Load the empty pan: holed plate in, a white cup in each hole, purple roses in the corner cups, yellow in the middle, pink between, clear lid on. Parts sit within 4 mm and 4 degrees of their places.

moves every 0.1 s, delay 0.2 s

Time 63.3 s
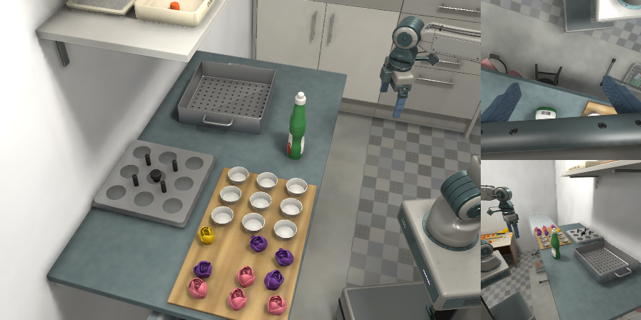C545 R612717533500600500510500401110e687661487

hold
B500500498
B501500492
B502500484
B502500475
B503500467
B504500460
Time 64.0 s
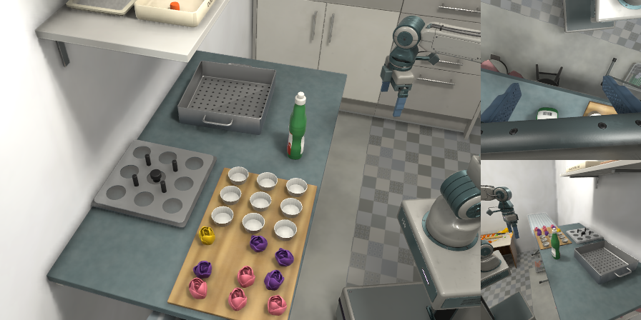C545 R613717534500600500508500400110e687661487

B505500454
R500500501 B505500448
B505500442
B506500436
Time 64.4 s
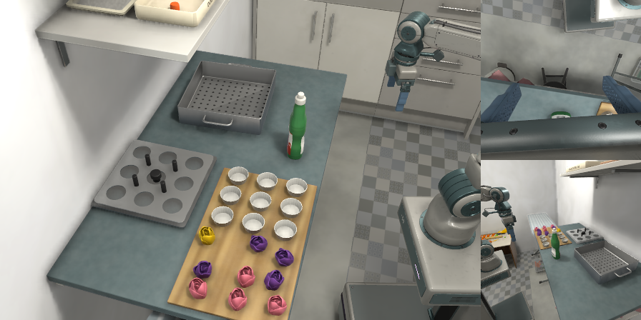C545 R618717541501600500497500400110e687661485

B507500430
R500500500 B508499425
B508499422
B508499419
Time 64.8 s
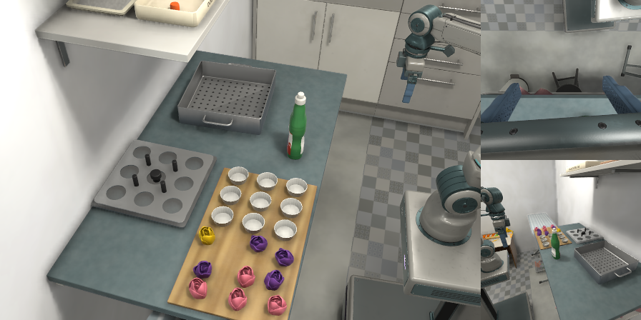C545 R629717551500600500479500402110e686661484

B508499417
B508499415
B508499414
B508499414
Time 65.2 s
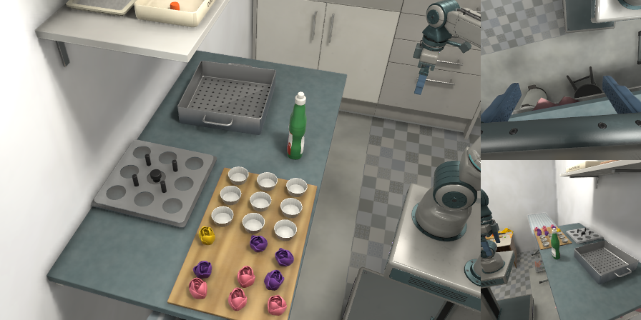C545 R645717561500600500456500410110e684661482

B508499415
B508499416
B508499418
B508499421
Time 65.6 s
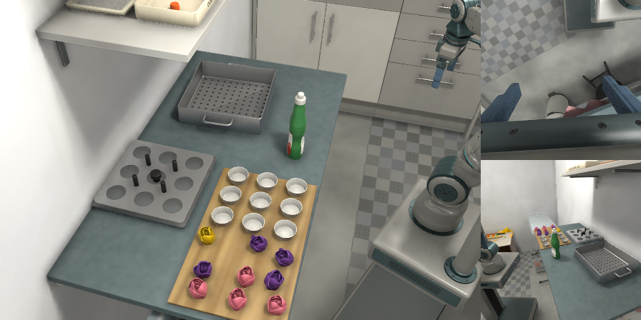C545 R663717566500600500435500424110e681661480

B508499426
B507499430
B506499435
B505499440
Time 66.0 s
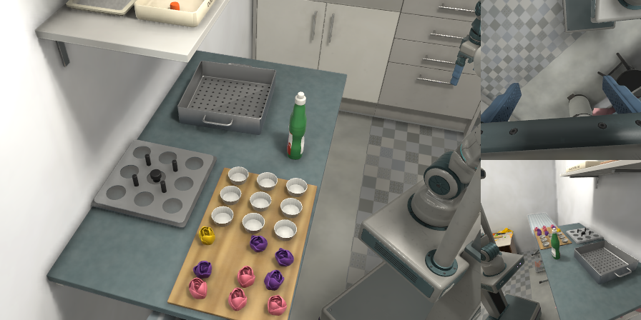C545 R681717568500600500419500441110e679661479

B505499446
B505499452
B504499459
R499500500 B503499467
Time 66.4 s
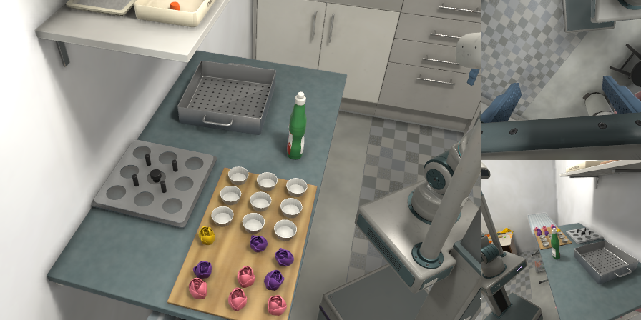C545 R695717565500600500410500457110e677661479

B502499475
B502500482
B501500489
hold
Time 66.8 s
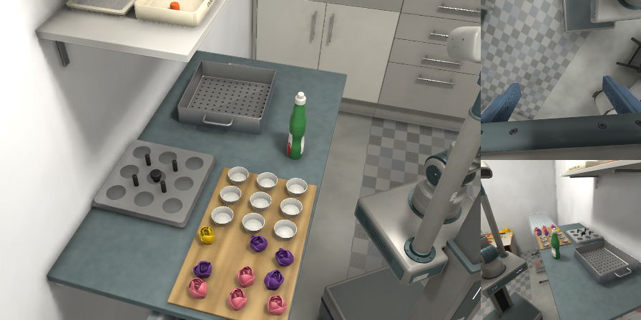C545 R703717563500600500406500466110e675661479

R500500500
hold
hold
B501500501
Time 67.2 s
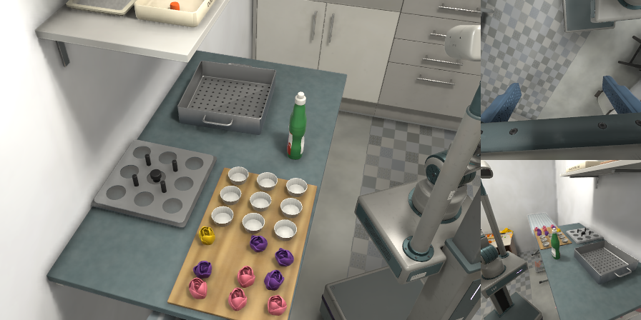C545 R704717562500600500405500468110e675661479

B503500507
B507500517
B512500529
R499500501 B517501539
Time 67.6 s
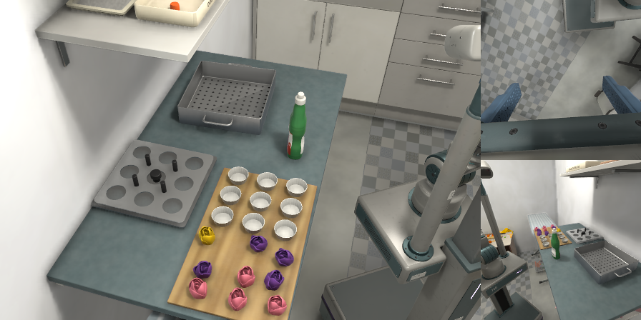C545 R703717563500600500405500467110e675661480

B520501549
B524501557
B527502563
B530502571
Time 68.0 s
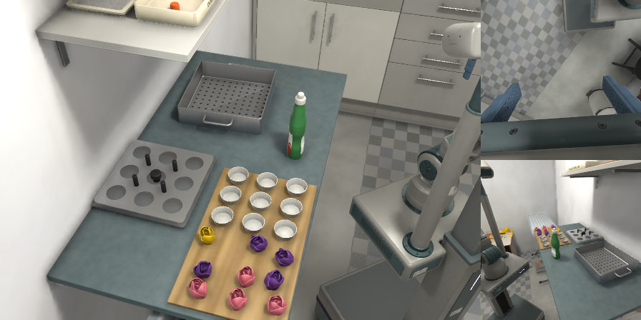C545 R691717575500600500410500457110e673661487

R499500501 B532503577
B534503580
B535503583
B536503583
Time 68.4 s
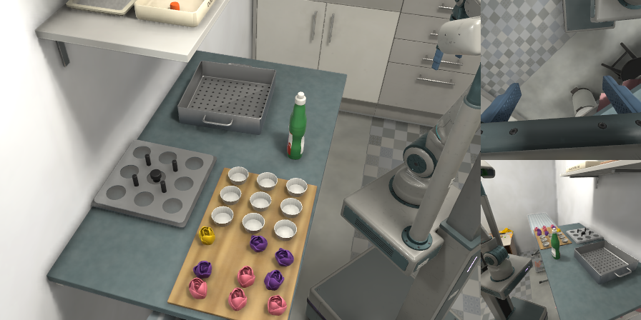C545 R667717590500600500421500439110e668661500

B537504584
B537504583
B536504580
B534503575
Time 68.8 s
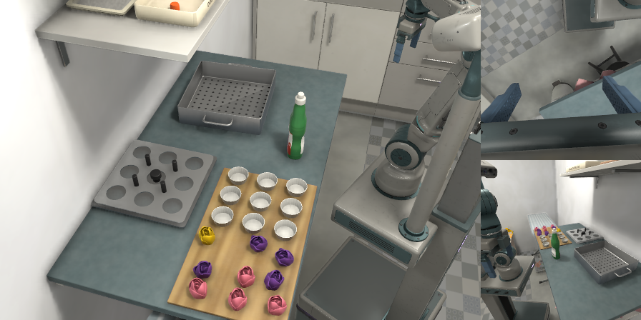C545 R635717603500600500438500422110e658661515

B532503571
B529503565
B526503559
B523502550
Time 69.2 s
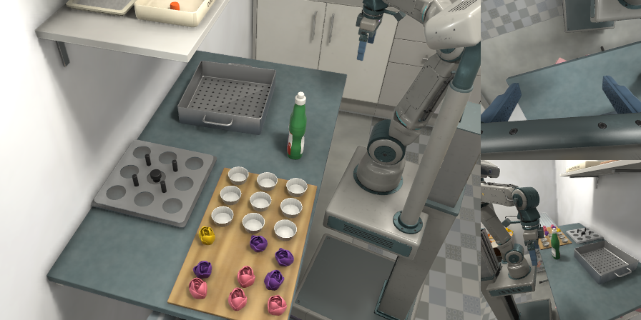C545 R604717606501600500457500410110e645661527

B520502542
R501500500 B516502534
B511501525
B507501515
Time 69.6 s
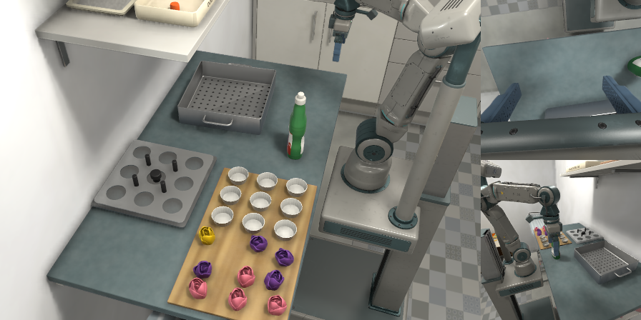C545 R583717605501600500471500404110e635661533

B503501507
hold
R501500500
hold
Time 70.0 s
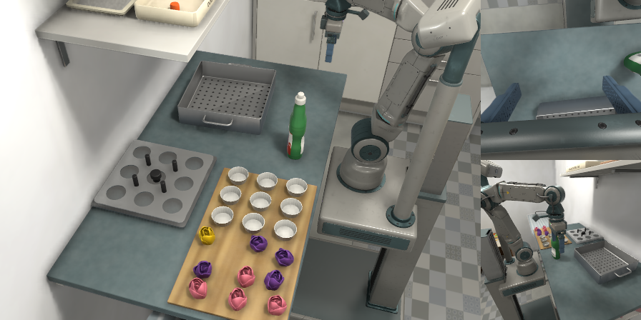C545 R578717604501600500474500403110e632661534

hold
hold
R483502495500503500500 B500500500
R465504489500505500500
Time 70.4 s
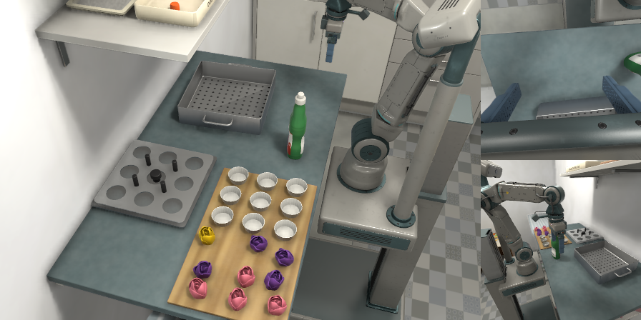C545 R578717604500600500475500403110e632661534

R452505485500507500500
R449506484500508500500
R448506483500508500500
R446507482500508500500
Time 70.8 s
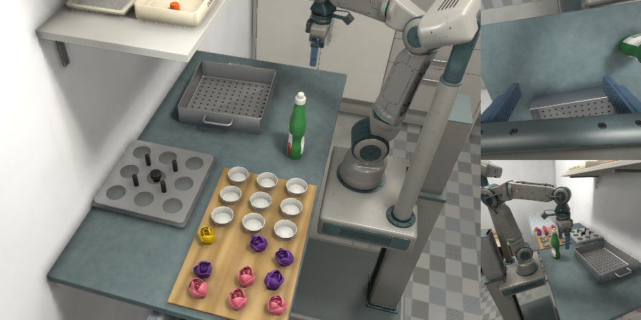C545 R563719599501600500467500406110e625659535

R447508480500508501500
R448508480500508501500
R450509478500508501500
R449510477500508501500
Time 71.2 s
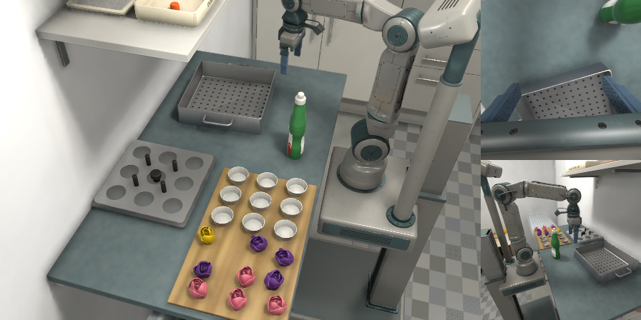C545 R541722591501600500455500410110e611657537

R450511475500508500500
R451512475500508500460
R452513474500508501460
R454512472500508501460
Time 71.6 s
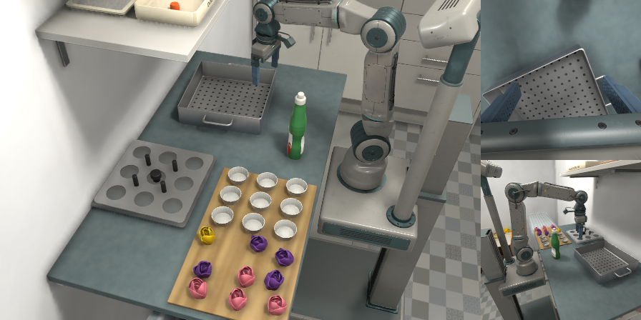C545 R519726581501600500445501417110e597657537

R454512470500508501464
R454514470500508500500
R455515469500508500500
R457515468500508501500
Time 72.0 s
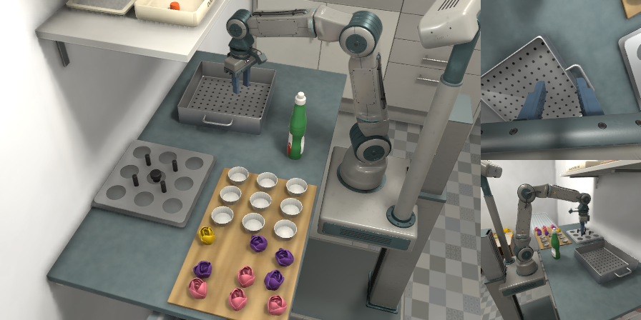C545 R499732569501600500435501424040e582659536

R458514466500508501500e466513487
R459515465499508501500e466515485
R459516464500508501500
R461516464500509500500
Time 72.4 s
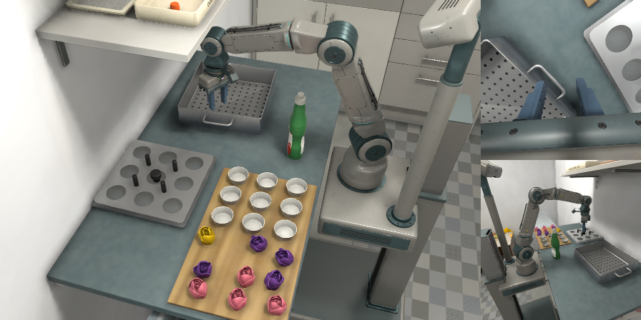C545 R481738554501600500426501432040e567665532

R462516463500508500500
R462517462500508501500
R463517461500508501500
R464516462500508501500
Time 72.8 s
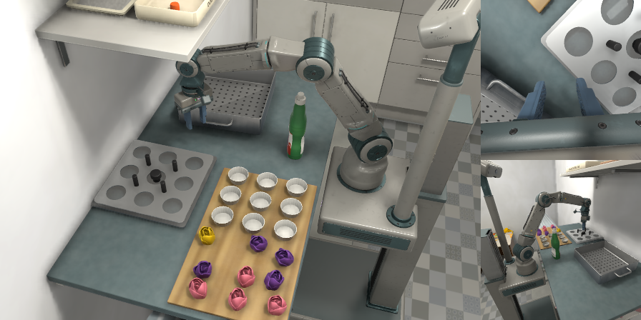C545 R464746539501600500419501442040e552673525

R468515465499506501500
R474512471499504501500
R485507484500502500500
hold
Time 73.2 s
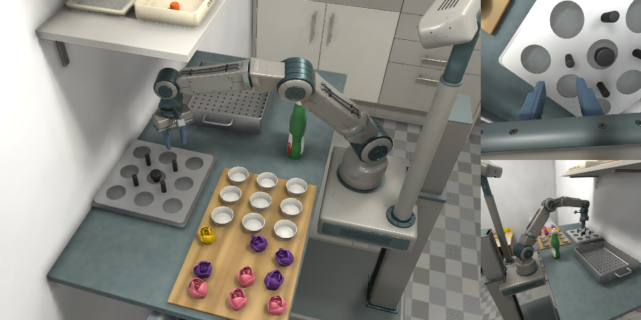C545 R450753523500600500413500451040e539684519

hold
hold
hold
hold
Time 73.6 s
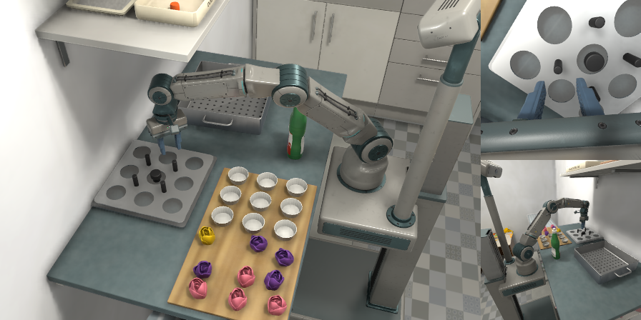C545 R448754520500600500412500452040e535688517

hold
R500499501
hold
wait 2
R502514499
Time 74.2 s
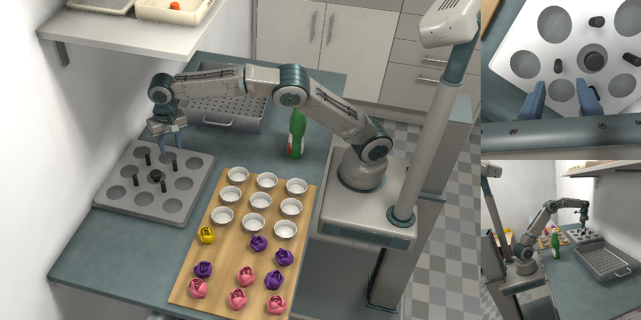C545 R448753520500600500412500452040e535688518

R504528498
R505536497
R504535498
R502530499
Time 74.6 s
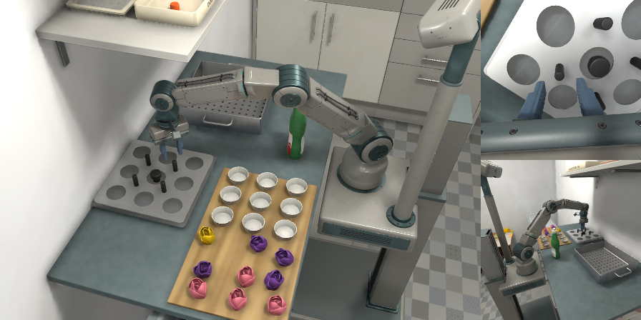C545 R449761520500600500412500452040e536688517

R501523500
R500515500
R500508500
hold
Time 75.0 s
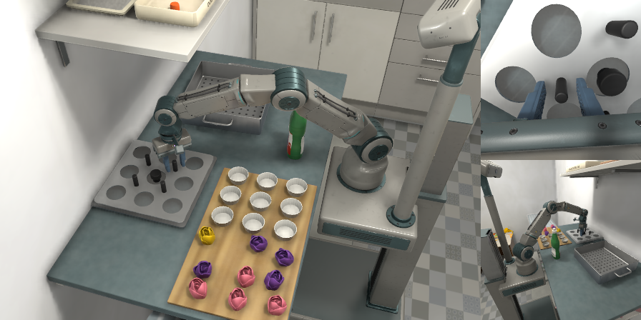C545 R450773519500600500412500452040e534690516

hold
R500500500500500500460
hold
hold
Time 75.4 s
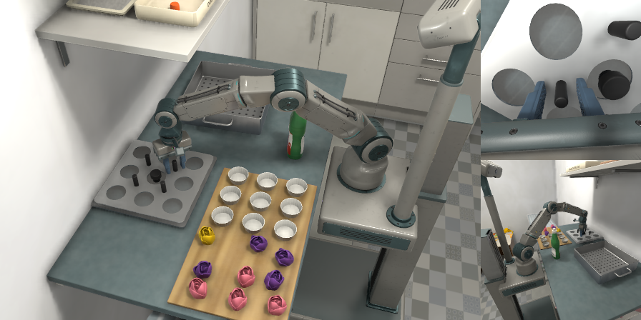C545 R450774519500600500412500452040e534690515

hold
R500497500
R501486500
R501472501
R502457504
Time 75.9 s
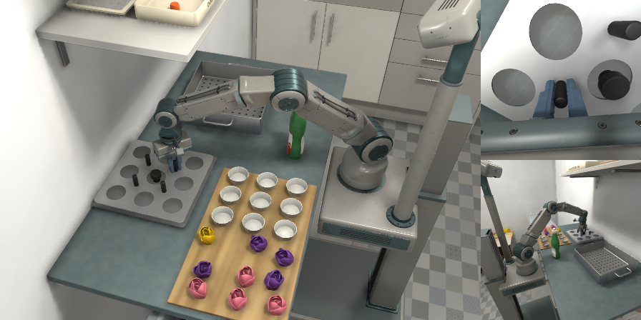C545 R449774519500600500412500452015e534690515

R507449509
R518459522
R528476535
R533491543
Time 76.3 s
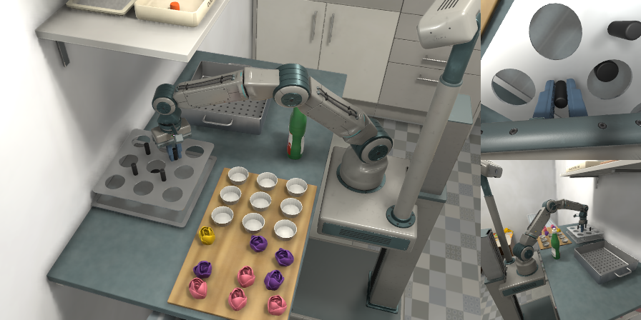C545 R451760521502600501412502452015e537686517

R534496545
R534499546
R533498546
R531498547499499501500e520486514
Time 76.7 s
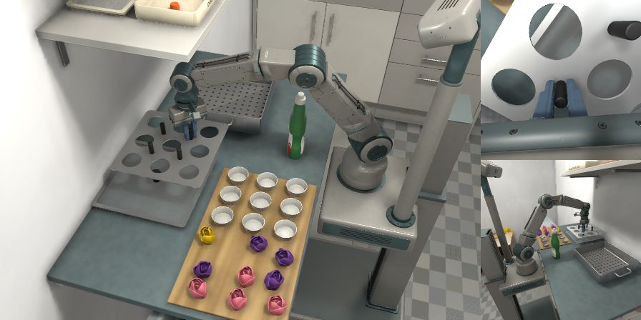C545 R464754538501600500413501452015e548676524

R530498547
R529499548500499501500
R529499549
R527498549
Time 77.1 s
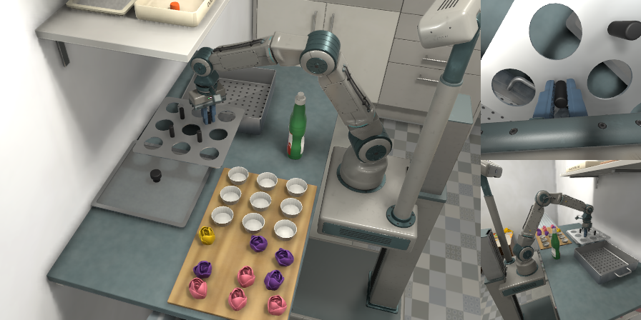C545 R477754558501600500413501450015e556670530

R526498550499499502500
R525498550
R524498551500499501500
R522498551
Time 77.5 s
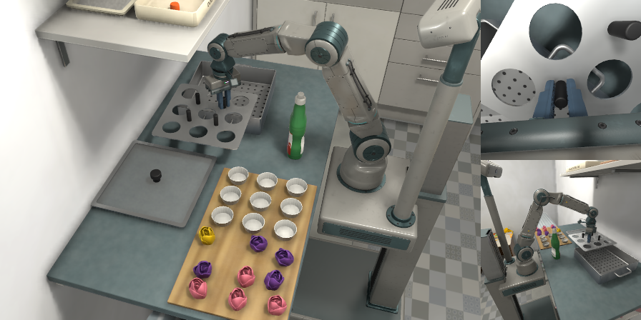C545 R489755579501600500414501449015e561667537

R521499551
R520499552500500501500
R519498551500499501500
R515498543
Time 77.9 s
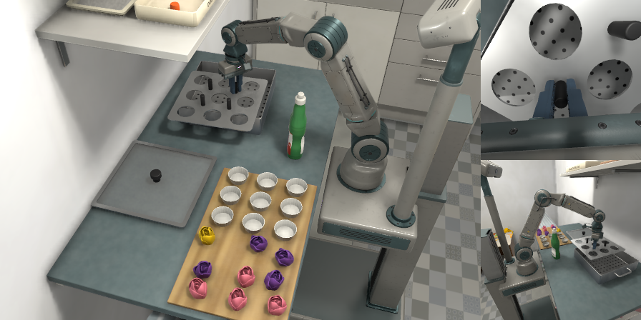C545 R498755601501600500415501447015e561668546

R512498533
R507498518
hold
hold
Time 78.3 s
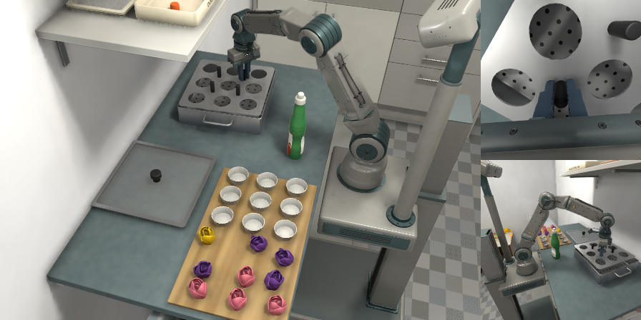C545 R505755620501600500416501446015e558672554

R499498498499500502500
hold
hold
hold
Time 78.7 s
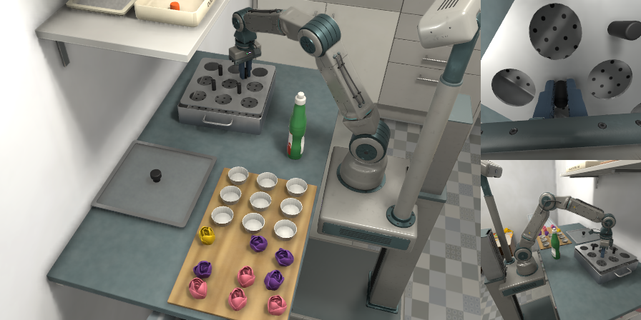C545 R505755622501600501415501447015e558672555

R500497500499500502500
R499501501
R498508502
R497517502
R498523501
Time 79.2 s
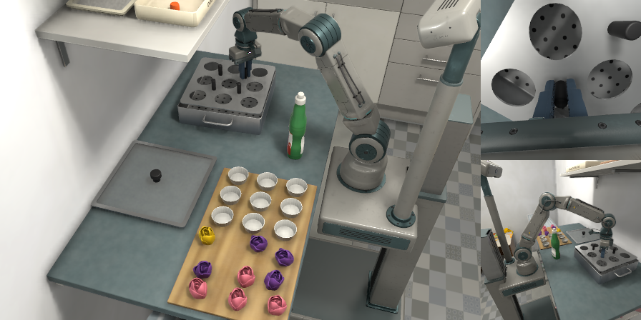C545 R505756622500600500415500447015e558672556

R500525500
R501526499
R500524499
R499520499
